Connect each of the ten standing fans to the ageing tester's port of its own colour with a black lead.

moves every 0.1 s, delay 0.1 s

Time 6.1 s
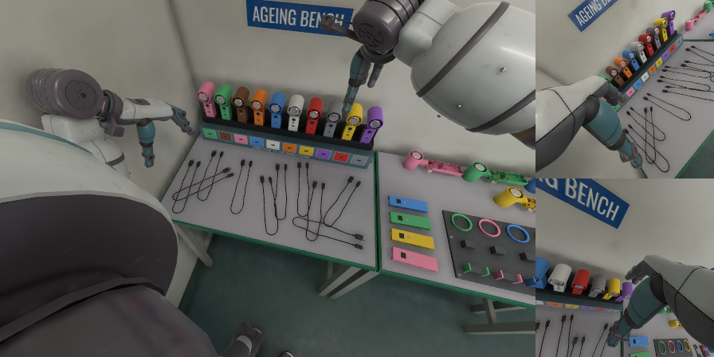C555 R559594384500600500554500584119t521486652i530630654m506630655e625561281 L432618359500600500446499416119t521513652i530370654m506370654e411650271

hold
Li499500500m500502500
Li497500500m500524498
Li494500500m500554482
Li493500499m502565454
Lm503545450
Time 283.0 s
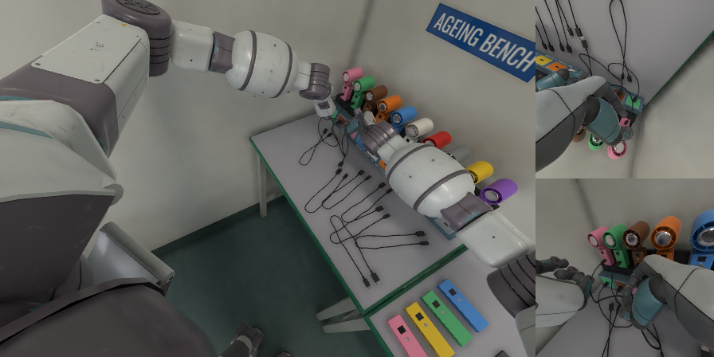C556 R573656422451569553573500568000t524549633i528565636m509556578e615604266 L555640444521530593452420536012t521465653i523420655m509446593e436556372

R485479498505500505500 L487503495480473482500
R481475498507499506500e500506494 L487503495480473482500
R480473498507499506500e499507494 L487503495479473483500
R480470499507500507500e497508494 L488503496479473483500
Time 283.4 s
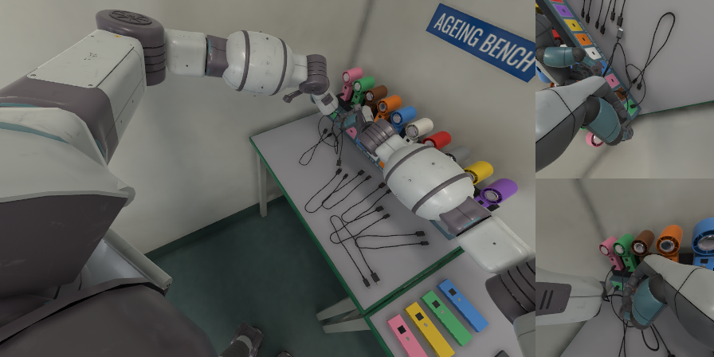C555 R566646421446561558573500568000t524549633i528565636m509556578e616607264 L549642442496554584422446531012t521465653i523420655m509446593e432560371

R479471498507500507500e494511494 L487504497479473483500
R479473498508500507500e493512495 L486505497480473483500i500499500
R480473499507500506500 L485504498480474483500
R482477499506500506500 L484504497480474483500m499500501
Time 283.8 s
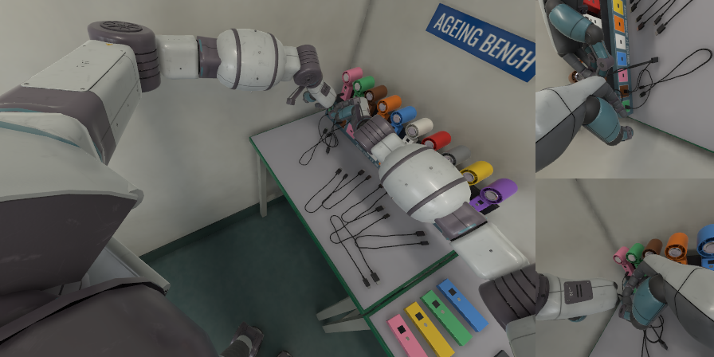C555 R557634421441550564573500568000t524549633i528565636m509556578e613611262 L543645439484578560404474509012t521465653i523419655m509446593e427564369

R485480499505500505500 L484504498480473483500e482506495
R489486499504500503500 L484504498479473483500e482505494
R493491500503500502500 L483505498479473483500e480507493
L483505498480473483500e479508491
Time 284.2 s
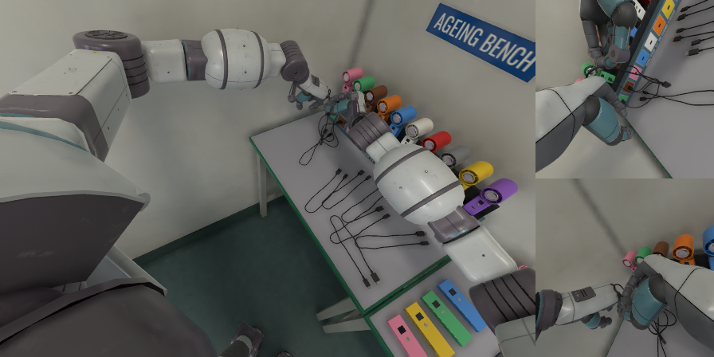C555 R552627421439543566573500568000t524549633i528565636m509556578e611614261 L536647437488595529403495475012t521465653i523419655m508446593e419567367

R499500500 L482508498480473483500e478509491
L483507498480473483500e478508490
L483508497480474483500
L491510495480474483500
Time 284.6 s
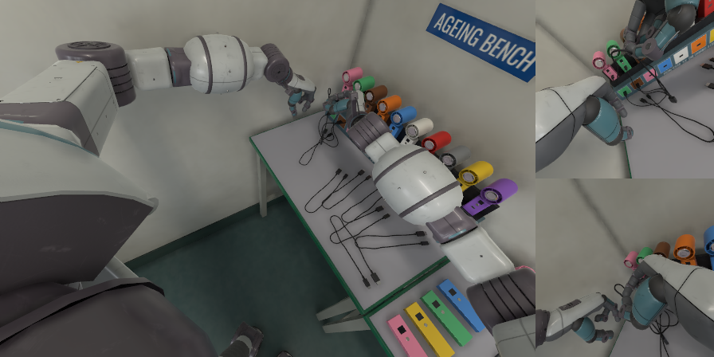C555 R552627421438543566573500568000t524549633i528565636m509556578e611614261 L530650434506600499420505440012t521465653i523419655m508446593e410570363

L499514493481475484500
L513518490485480487500
L523517490490487491500
L525513491495493495500
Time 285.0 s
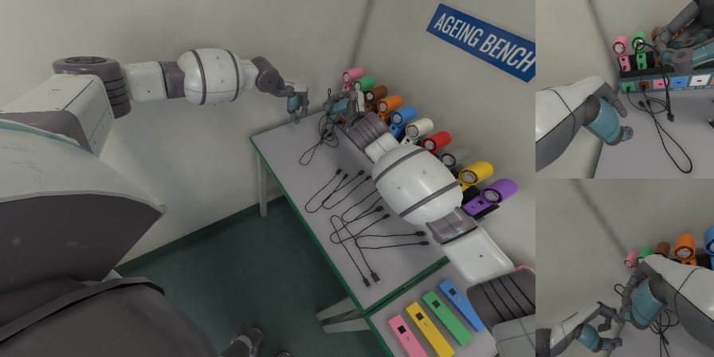C555 R552627421438543566573500568000t524549633i528565636m509556578e611614261 L535656430527595482441502419012t521465653i523419655m508446593e410577361

L518509494
L509504497
hold
hold
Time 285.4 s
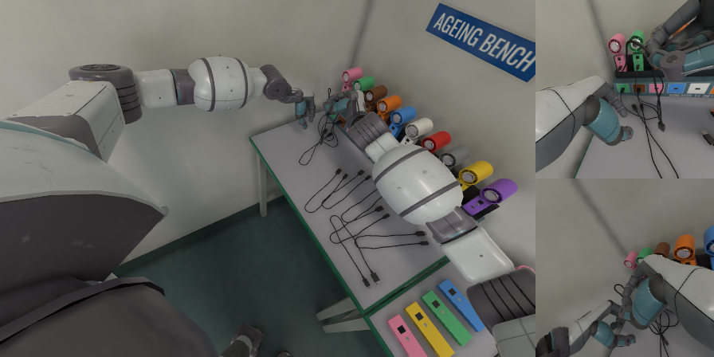C555 R552627421438543566573500568000t524549633i528565636m509556578e611614261 L540659429529594482443502418012t521465653i523419655m508446593e413579361

hold
hold
Re508490503
Re515481506
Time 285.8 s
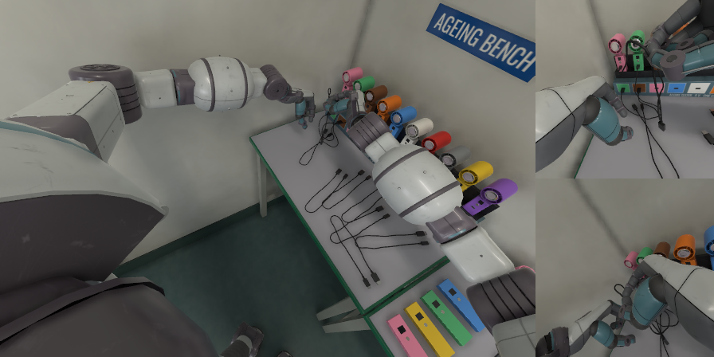C555 R552628420438543566573500568000t524549633i528565636m509556578e611613261 L540659429529594482443502418012t521465653i523419655m508446593e413579361

Re517476508
Re516476508
Re514476507
hold
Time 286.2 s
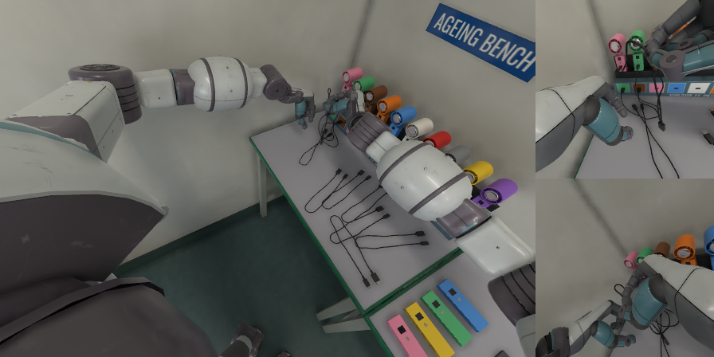C555 R552627420439542567573500568000t524549633i528565636m509556578e618604264 L539659429529594482443502418012t521465653i523419655m508446593e413579361

hold
hold
hold
hold
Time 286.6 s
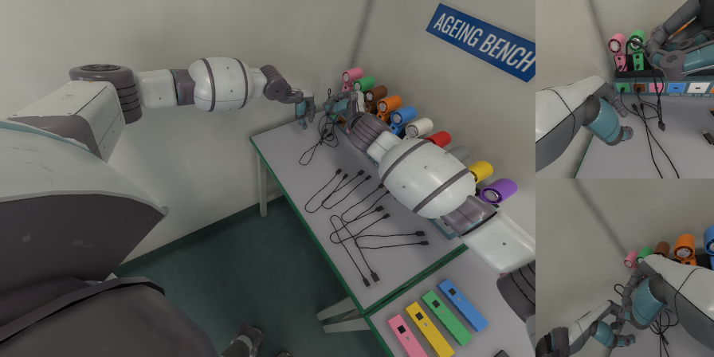C555 R552628421438543566573500568000t524549633i528565636m509556578e618603265 L540659429529594482443502418012t521465653i523419655m508446593e413579361

hold
R502500501500495500500
R504500503500490500500
R508499505500486500500
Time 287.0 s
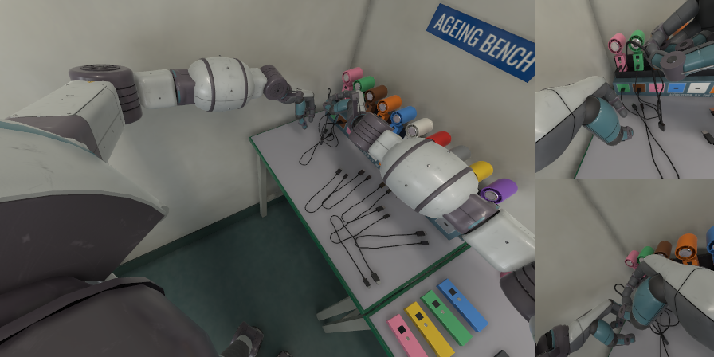C555 R553627421434543562569500573000t524549633i528565636m509556578e621599265 L540659429529594482443502418012t521465653i523419655m508446593e413579361

R509501506499482500500
R511500506499480500500
R511498507500480500500
R511499507500479500500
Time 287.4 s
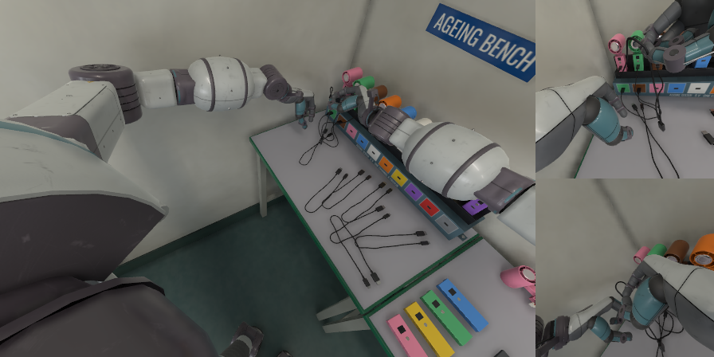C555 R555628423421542544548500588000t524549633i528565636m509556578e626578273 L540659429529594482443502418012t521465653i523419655m508446593e413579361

R512499508500478500500e485427543
R513497508499479499500e476446540
R509499506499481499500e473469533
R506499504499486499500e476486524 L505500500499502500500e505498503
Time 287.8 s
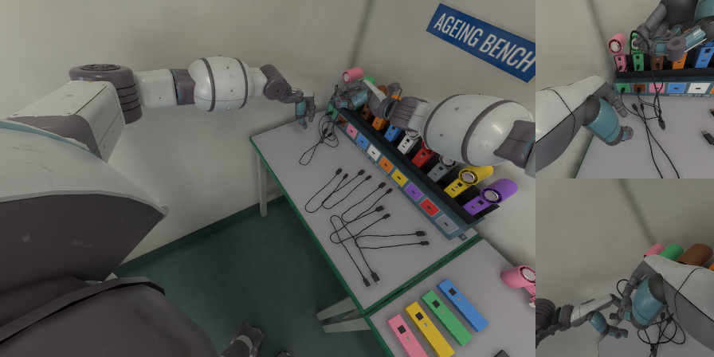C556 R559628424411542520521500598000t524549633i528565636m509556578e619557288 L540659429529594482443502418012t521465653i523419655m508446593e413579361

R504499503499490499500 L512499500498505499500e511498505
L520498501497508497500
R501500501500498500500 L526502499495511497500
L531502499494514496500
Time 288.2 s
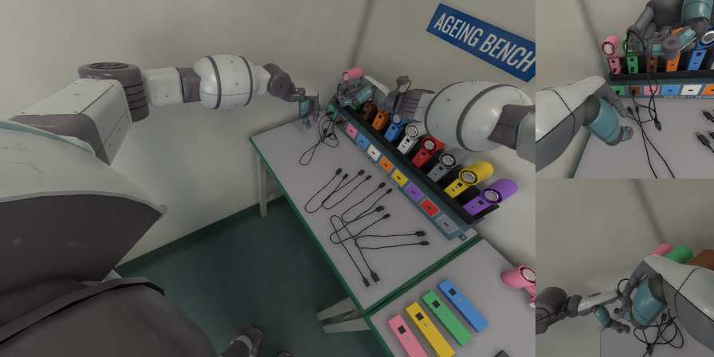C555 R560627425410543511512500599000t524549633i528565636m509556578e614555293 L546659428529592475435500424012t521465653i523419655m508446593e420580363

R501499501 L536501498494515496500
L536505494495514496500
L534509487496511497500
L525512484498506498500
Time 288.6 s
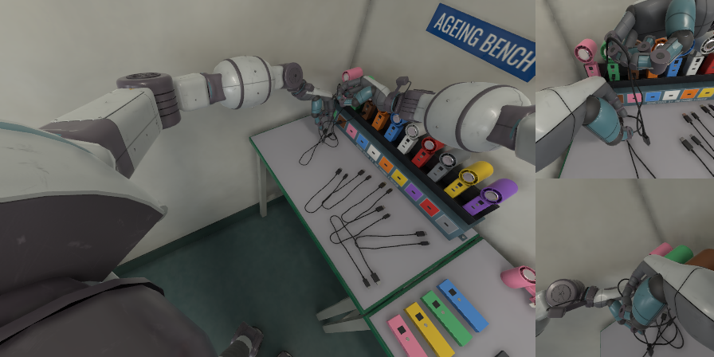C556 R560627425410542511512500599000t524549633i528565636m509556578e613555292 L560661425528588462421498438012t521465653i523419655m508446593e436587363

L517513483e510506498
L508513485
L505510489
L500508493
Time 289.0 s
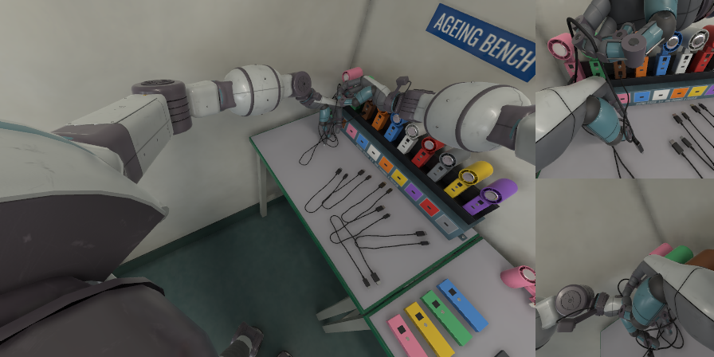C555 R560627425410542511512500599000t524549633i528565636m509556578e614555293 L565665420528588461420499440012t521465653i523419655m508446593e439590363

L497504495
L493501496
L492500497500501500500
L494500498
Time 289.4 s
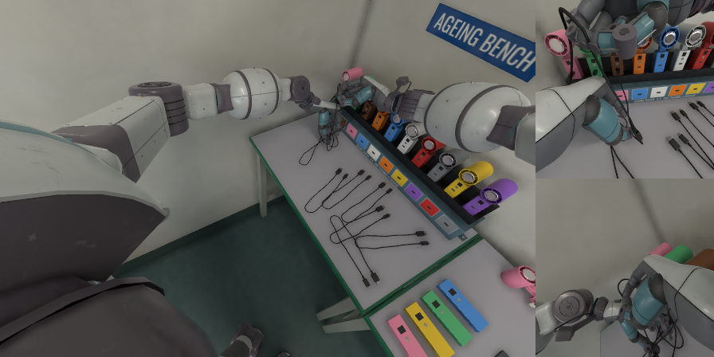C555 R560627425410542511512500599000t524549633i528565636m509556578e613555293 L563666418528588461420499440012t521465653i523419655m508446593e436590362

hold
hold
L500500500
hold
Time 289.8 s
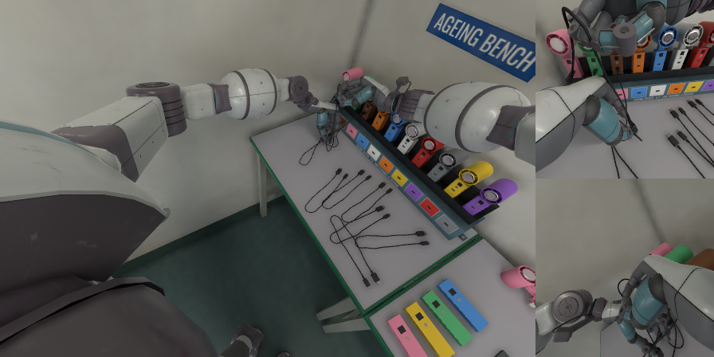C555 R560627425410542511512500599000t524549633i528565636m509556578e613555293 L563666417528588461420499440012t521465653i523419655m508446593e436590362

hold
hold
hold
hold
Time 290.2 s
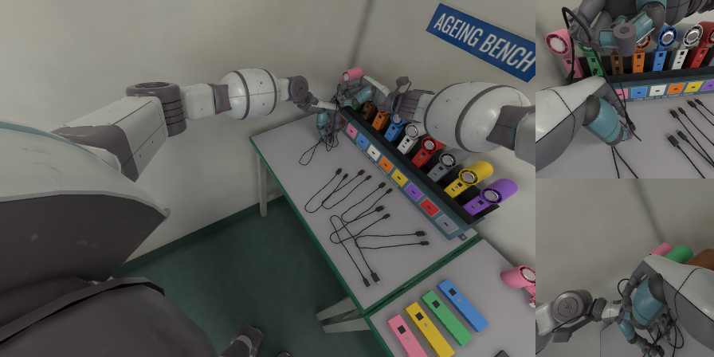C555 R560627425410542511512500599000t524549633i528565636m509556578e614555293 L563666417528588461420499440012t521465653i523419655m508446593e436590362

hold
hold
hold
hold
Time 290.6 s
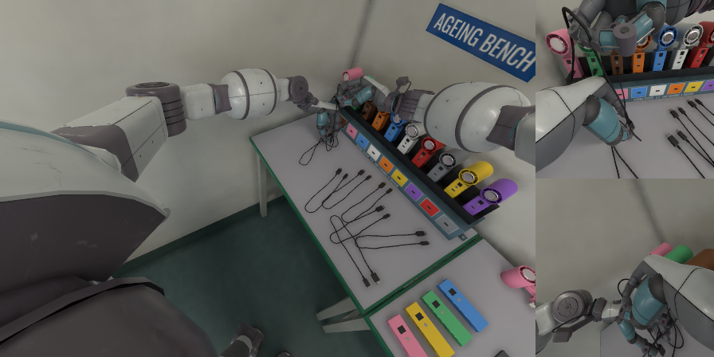C555 R560627425410542511512500599000t524549633i528565636m509556578e613555293 L563666417528588461420499440012t521465653i523419655m508446593e435590362

hold
hold
hold
L498498503
L496495505
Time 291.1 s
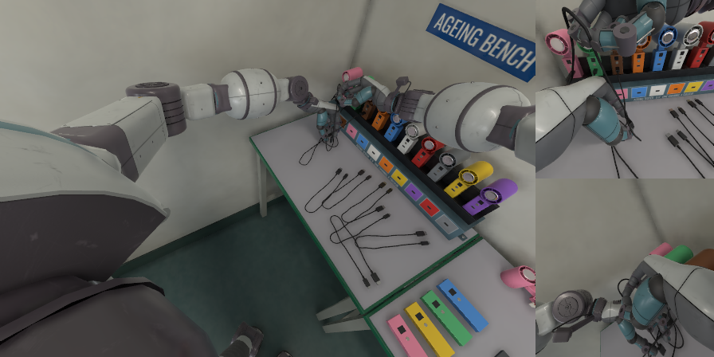C555 R560627425410542511512500599000t524549633i528565636m509556578e613555293 L563666417528588461420499440012t521465653i523419655m508446593e435590362

L494492509
L493490510
L493490510
L494492508
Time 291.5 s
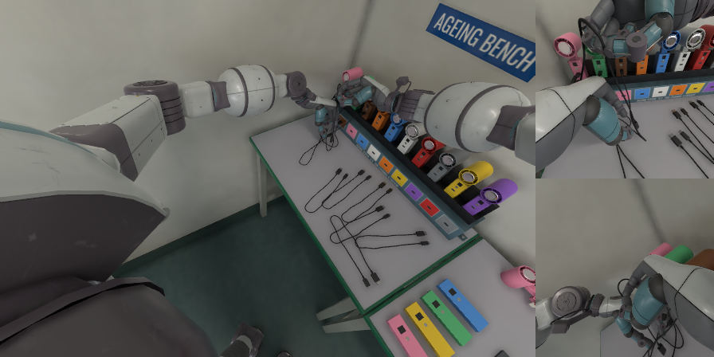C555 R560627425410542511512500599000t524549633i528565636m509556578e614555293 L560663421528588461420499440012t521465653i523419655m508446593e434588363

L496495506
L497496504
L498498502
hold
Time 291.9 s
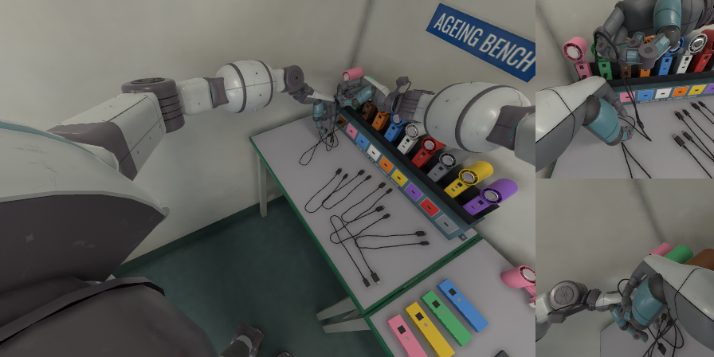C555 R560627425410542511512500599000t524549633i528565636m509556578e613555293 L558661423528588461420499440012t521465653i523419655m508446593e434588363

hold
hold
R501494499 L495500501
R502487498 L490500501
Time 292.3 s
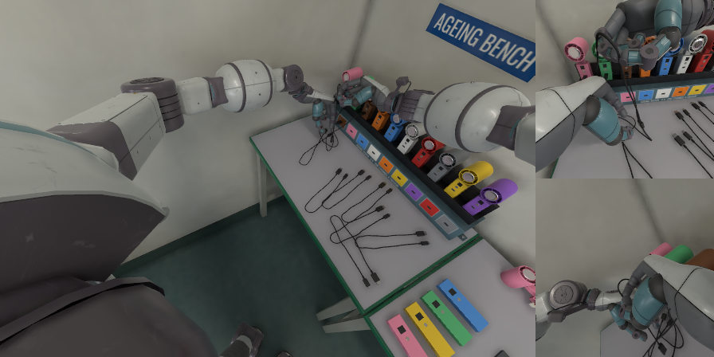C555 R560627425410542511512500599000t524549633i528565636m509556578e614555292 L558661423528588461420499440012t521465653i523419655m508446593e434588363

R504479497 L483499501
R503476495 L479498499e482495499
R503476495 L475498498e478494498
R502478496 L474497497e476494497
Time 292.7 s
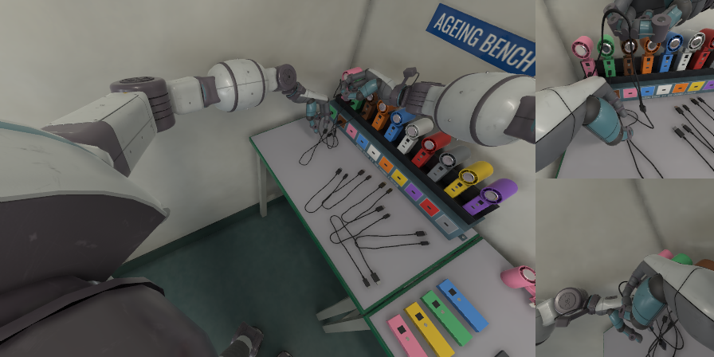C555 R561618423410542511513500599000t524549633i528565636m509556578e618548290 L550660423528588461420499440012t521465653i523419655m508446593e426586362

R501484498 L474497496
R501490499 L475497495
R501495500 L478497495
R501497500 L483497494
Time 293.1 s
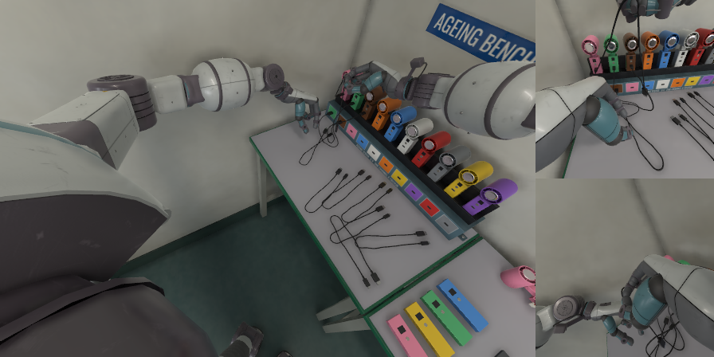C555 R562613423410543511512500599000t524549633i528565636m509556578e620544289 L540659421528588461420499440012t521465653i523419655m508446593e417584360

L488498496
L493498497
L496499499
R500500500
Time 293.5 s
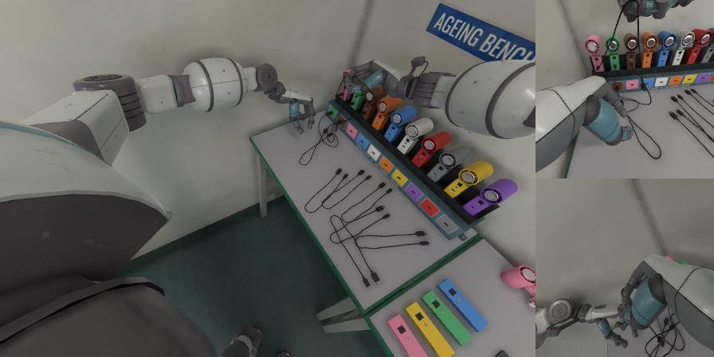C555 R562613423410542511512500599000t524549633i528565636m509556578e620544289 L536658420528588461420499440012t521465653i523419655m508446593e413584359

hold
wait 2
R498510503
R497521506
R495530508
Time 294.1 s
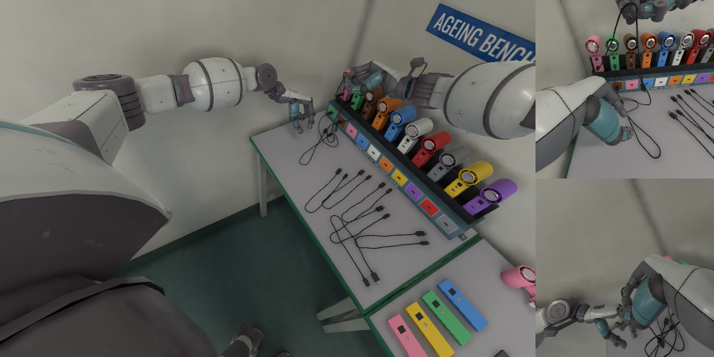C555 R561617424410543511512500599000t524549633i528565636m509556578e618547291 L536658420528588461420499440012t521465653i523419655m508446593e413584359

R497524507
R504494498
R509465489
R510463489
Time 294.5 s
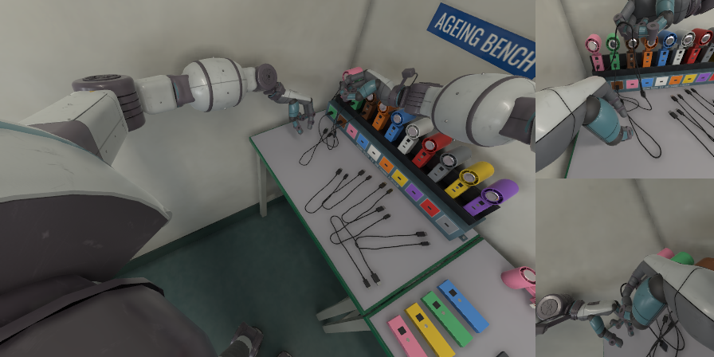C556 R562616423410542511513500599000t524549633i528565636m509556578e619546289 L536658420528588461420499440012t521465653i523419655m508446593e413583358

R503489494
R494525505
R490536514
R497510506
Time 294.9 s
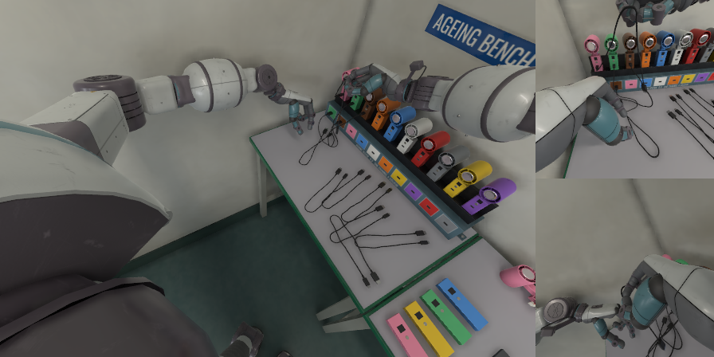C555 R561620424410543511512500599000t524549633i528565636m509556578e616550291 L536658420528588461420499440012t521465653i523419655m508446593e413584359

R508472494
R512461490
R505483491
hold
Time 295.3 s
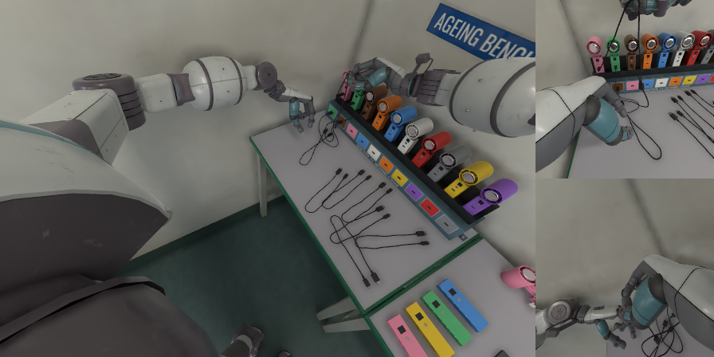C555 R564612423410543511512500599000t524549633i528565636m509556578e620544290 L536658421528588461420499440012t521465653i523419655m508446593e413584360

hold
hold
hold
hold
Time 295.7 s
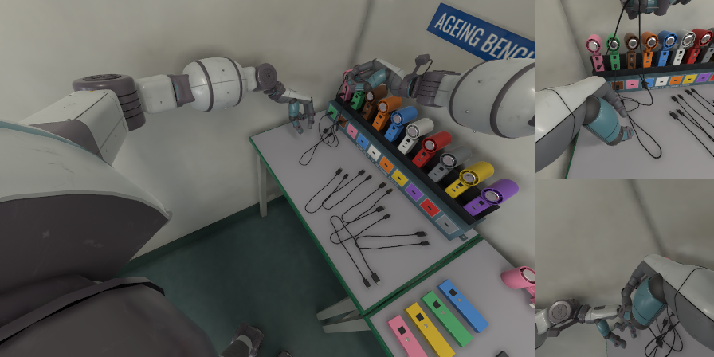C556 R563612422410542511512500599000t524549633i528565636m509556578e620543288 L536659420528588461420499440012t521465653i523419655m508446593e413584358

hold
R501499499
R501500500
hold
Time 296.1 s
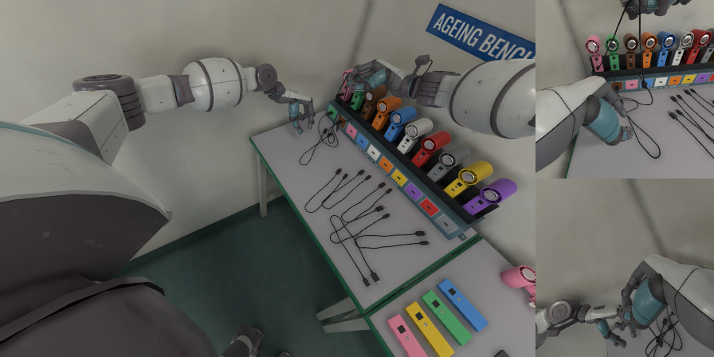C555 R564612422410542511512500599000t524549633i528565636m509556578e621543288 L536658420528588461420499440012t521465653i523419655m508446593e413584359

hold
hold
hold
R504502497
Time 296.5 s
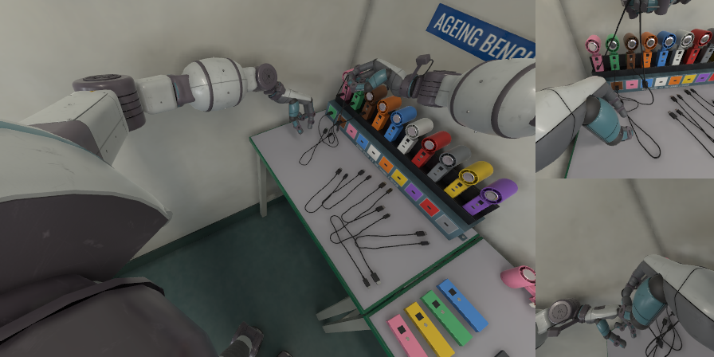C555 R564611422410542511512500599000t524549633i528565636m509556578e621543288 L536658420528588461420499440012t521465653i523419655m508446593e413584359

R509504496
R515506493
R518507492
R522508490e506502494
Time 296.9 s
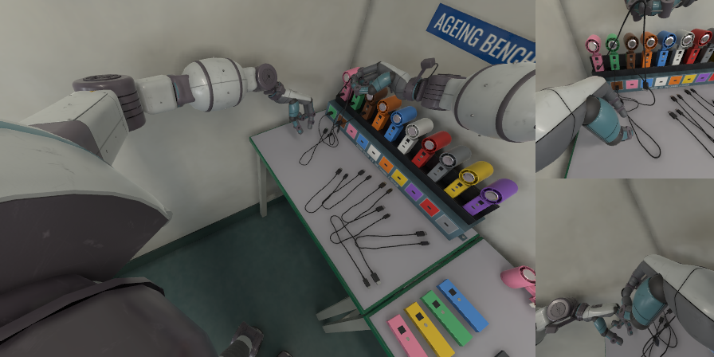C556 R568613420410542511512500599000t524549633i528565636m509556578e622544287 L536658420528588461420499440012t521465653i523419655m508446593e413584359

R523509490e506502494
R520508492e506503494
R516509493
R511505495
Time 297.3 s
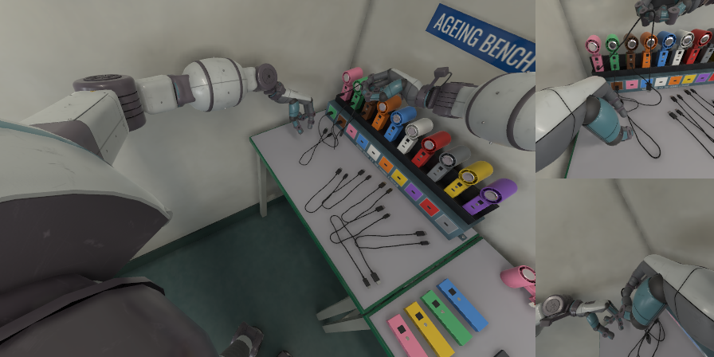C555 R577617416410542511512500599000t524549633i528565636m509556578e625546284 L536659420528588461420499440012t521465653i523419655m508446593e413584359

R508503496
R505513495
R503522495
R502507500
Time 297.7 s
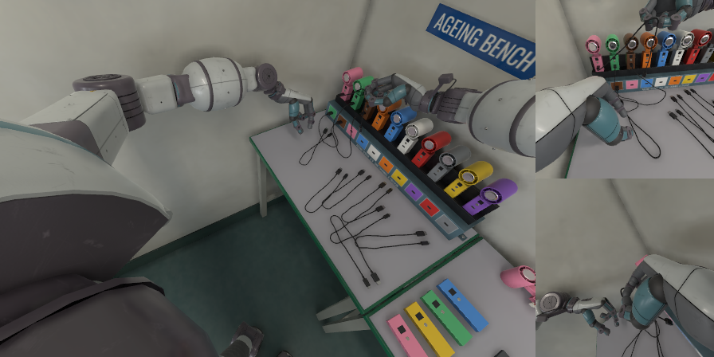C555 R580622414410542511512500599000t524549633i528565636m509556578e626549283 L536658420528588461420499440012t521465653i523419655m508446593e413584359

R501483505
R500478505
hold
hold
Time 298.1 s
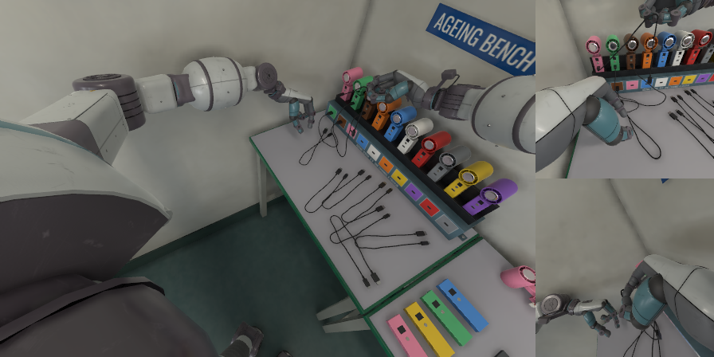C555 R580617416410543511512500599000t524549633i528565636m509556578e626546283 L536658420528588461420499440012t521465653i523419655m508446593e413584359

hold
hold
hold
hold
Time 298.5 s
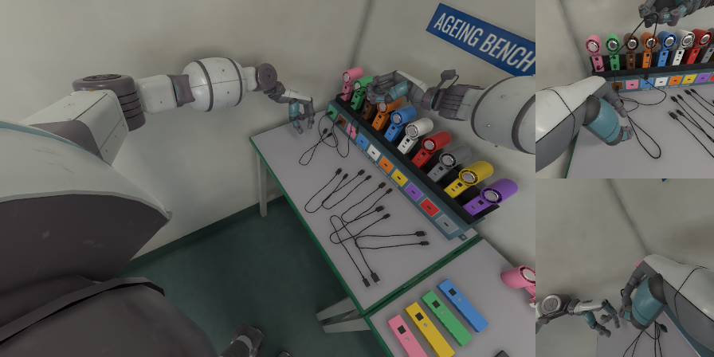C556 R580617416410542511512500599000t524549633i528565636m509556578e626546283 L536658420528588461420499440012t521465653i523419655m508446593e413584359

hold
R500500501
R499501502
hold
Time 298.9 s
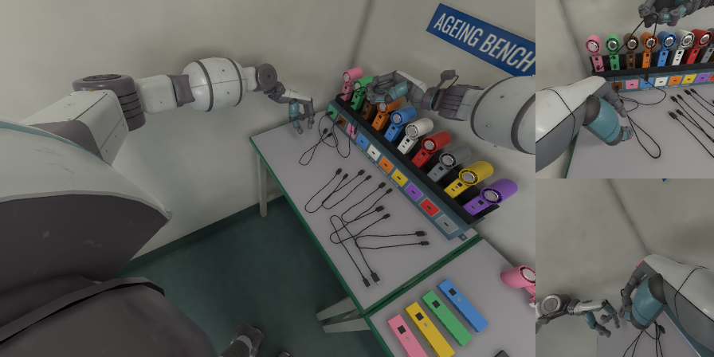C555 R580618416410542511512500599000t524549633i528565636m509556578e626546283 L536658420528588461420499440012t521465653i523419655m508446593e413584359

hold
hold
hold
hold
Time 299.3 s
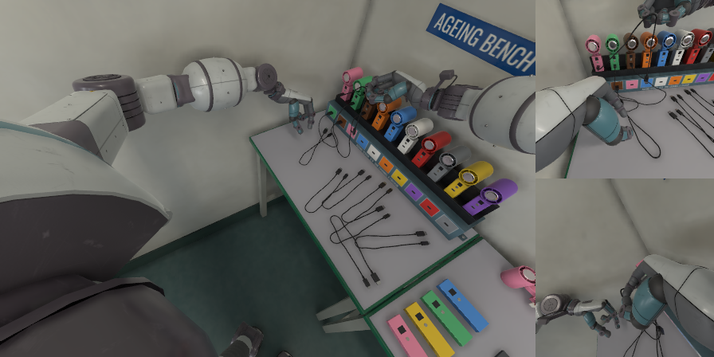C555 R579618416410542511512500599000t524549633i528565636m509556578e626546283 L536658420528588461420499440012t521465653i523419655m508446593e413584359

hold
hold
hold
hold
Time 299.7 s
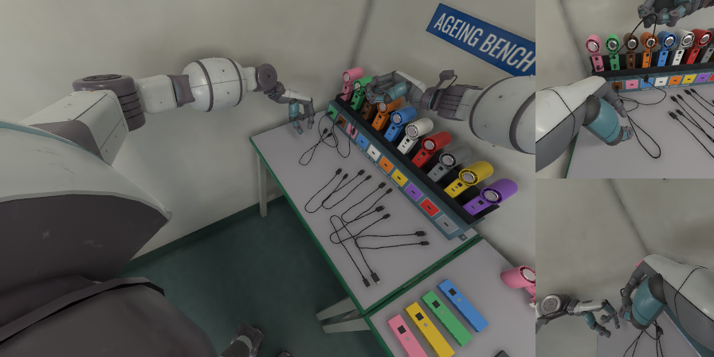C555 R579618416410542511512500599000t524549633i528565636m509556578e626546283 L536658420528588461420499440012t521465653i523419655m508446593e413584359

R501496500499504498500 L500501501499495499500
R501492500498509495500 L500503502498489498500
R501486500498515491500 L499505503498484498500
R500484500497518489500 L498506504497481498500
